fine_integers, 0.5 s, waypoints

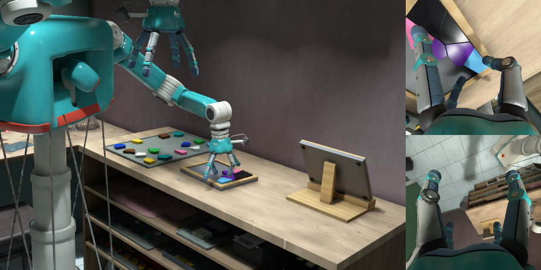R 523 -295 504, 0 0 -100, 0 100 0, 126, tips 0 -73 123, 72 0 123, 0 72 123, -72 0 123. L 470 326 51, 12 1 -99, 92 -36 11, 46, tips 0 30 123, 89 0 115, 0 -30 123, -87 0 116. Base. Camera 985 -1274 676, -33 90 -28, 93 36 5
52318,-29490,50380,-13,-31391,-11,12610,0,-7257,12321,7239,0,12328,0,7239,12327,-7239,0,12327,46972,32611,5086,25374,17330,1609,4604,0,2953,12319,8869,0,11488,0,-2991,12327,-8676,0,11575,0,0,0

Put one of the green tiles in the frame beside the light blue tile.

52257,-29448,50413,-10,-31405,-5,12610,0,-7253,12323,7235,0,12329,0,7235,12329,-7235,0,12329,34116,39739,6970,27204,14897,916,5528,0,3394,12310,9504,0,10926,0,-3417,12322,-9575,0,10870,2,6,0
